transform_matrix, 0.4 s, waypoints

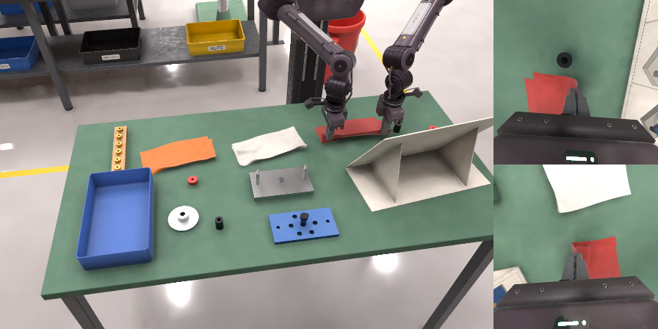R 575 -103 893, -1 0 -100, -100 0 1, 3. L 576 100 894, 0 0 -100, 100 0 0, 3. Base. Camera 1621 -530 1872, -69 9 -72, 14 99 -1
right matrix: -0.001 -1.000 -0.005 0.575 -1.000 0.001 -0.001 -0.103 0.001 0.005 -1.000 0.893; gripper: 0.003
left matrix: -0.001 1.000 -0.002 0.576 1.000 0.001 0.002 0.100 0.002 -0.002 -1.000 0.894; gripper: 0.003
base: 0.000 0.000 0.000

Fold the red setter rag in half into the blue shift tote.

right matrix: -0.001 -1.000 -0.002 0.584 -1.000 0.001 -0.002 -0.103 0.002 0.002 -1.000 0.885; gripper: 0.002
left matrix: -0.002 1.000 0.002 0.585 1.000 0.002 0.003 0.100 0.003 0.002 -1.000 0.885; gripper: 0.000
